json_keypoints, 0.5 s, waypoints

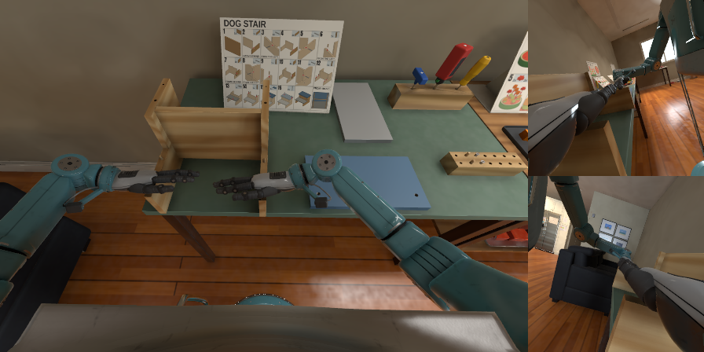R 371 41 858, -39 48 -79, 23 88 42, 29, tips 56 104 74, 26 141 100, 4 153 102. L 385 254 858, -28 -55 -78, -40 81 -43, 30, tips 55 -104 74, 27 -143 97, 4 -153 102. Base. Camera 133 1 1370, 56 1 -83, 2 -100 0
{"right": {"points": [417.4, -15.9, 952.8, 365.2, 19.9, 848.0, 376.2, 62.5, 868.3], "thumb": [55.6, 103.7, 74.1], "index": [26.2, 141.2, 99.9], "middle": [4.3, 153.3, 102.1]}, "left": {"points": [418.3, 320.1, 952.3, 374.8, 273.7, 847.6, 394.9, 233.6, 868.9], "thumb": [55.4, -103.7, 74.2], "index": [26.9, -143.4, 97.2], "middle": [4.0, -153.3, 101.7]}, "base": [0.0, 0.0, 0.000]}

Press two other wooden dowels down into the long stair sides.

{"right": {"points": [416.6, -17.2, 945.4, 364.3, 18.7, 840.6, 375.6, 61.7, 861.1], "thumb": [56.0, 103.7, 74.3], "index": [26.5, 143.8, 97.0]}, "left": {"points": [417.6, 320.5, 944.0, 374.0, 274.0, 839.4, 394.1, 233.9, 860.5], "thumb": [55.4, -103.1, 74.2], "index": [27.0, -143.5, 97.0], "middle": [4.0, -153.3, 101.6]}, "base": [-0.1, -0.1, 0.000]}
